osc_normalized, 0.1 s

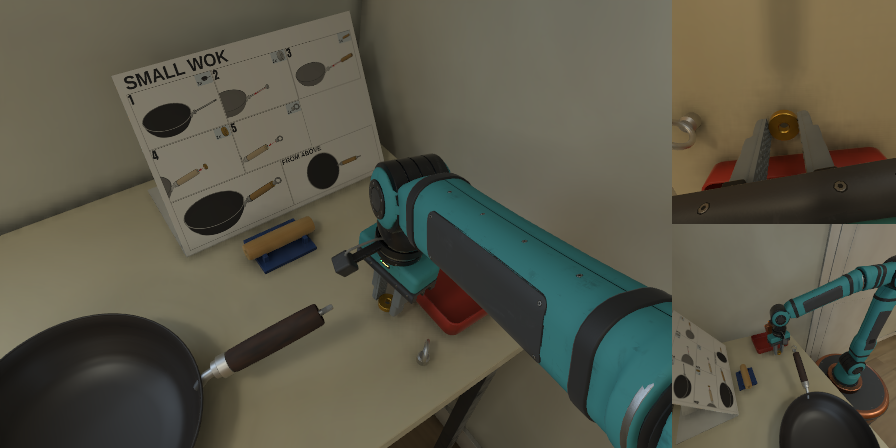R 598 -47 30, 0 2 -100, 96 29 1, 27. Camera 247 205 657, 61 -28 -74, -39 -92 3

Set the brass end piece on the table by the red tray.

[0.001, 0.000, -0.019, 0.000, 0.000, 0.000, 1.00]
